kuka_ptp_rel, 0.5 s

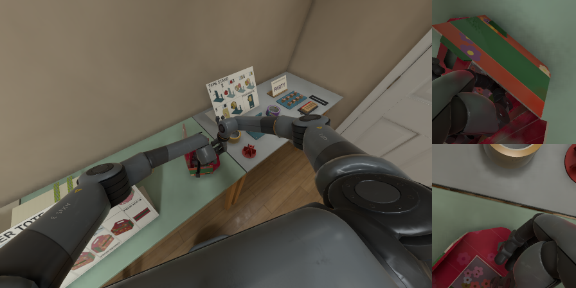R joints 53 46 -80 59 -84 50 -67, 591 -151 64, 12 75 -65, -4 -65 -76, 16, tips 17 31 124, 25 63 125, 6 65 125, -13 40 66. L joints 61 8 -81 57 -152 68 151, 565 -18 73, 57 69 -44, -19 63 75, 0, tips 36 -77 94, 29 -106 121, 6 -40 65, -13 -37 60. Torso joints 824. Base. Head -19 52. Camera 116 -23 752, 58 -20 -79, -32 -95 0

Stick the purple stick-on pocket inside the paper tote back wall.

R: PTP_REL {A1 0.97, A2 3.43, A3 0.78, A4 2.22, A5 1.19, A6 1.93, A7 -1.00}
R: GRIP(22.4)
L: PTP_REL {A1 0.04, A2 -0.04, A3 0.03, A4 -0.05, A5 0.03, A6 0.04, A7 -0.05}
L: GRIP(0.1)
L: SET_index({index_x 0.1, index_y 1.8, index_z 2.4})
